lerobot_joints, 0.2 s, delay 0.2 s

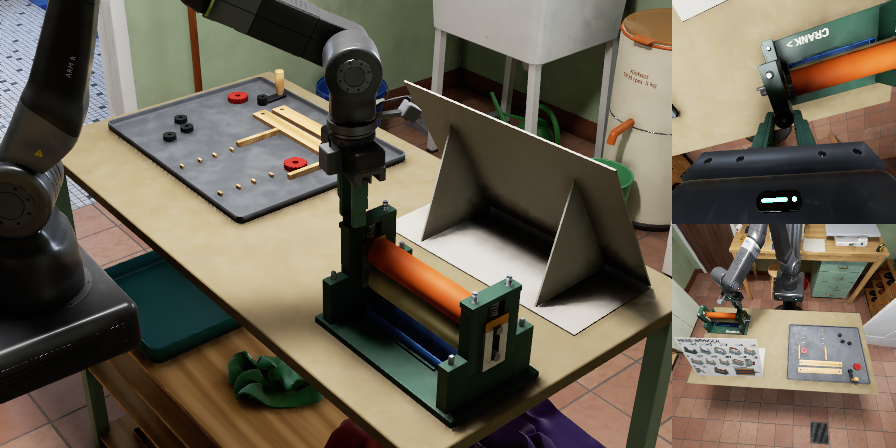R joints 32 31 85 0 64 -22, 436 -311 185, 0 0 -100, -17 -99 0, 27. Torso joints 499. Base. Camera -288 -1275 890, 50 70 -51, 81 -59 -1
{"j1.pos": 31.9, "j2.pos": 31.2, "j3.pos": 84.9, "j4.pos": 0.0, "j5.pos": 63.8, "j6.pos": -22.0, "grip.pos": 24, "t1.pos": 498.9, "forward.pos": 0.0, "left.pos": 0.0, "turn_left.pos": 0.0}

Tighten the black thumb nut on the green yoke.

{"j1.pos": 31.8, "j2.pos": 31.2, "j3.pos": 84.9, "j4.pos": -0.1, "j5.pos": 63.8, "j6.pos": 25.5, "grip.pos": 0, "t1.pos": 498.9, "forward.pos": 0.0, "left.pos": 0.2, "turn_left.pos": 0.0}
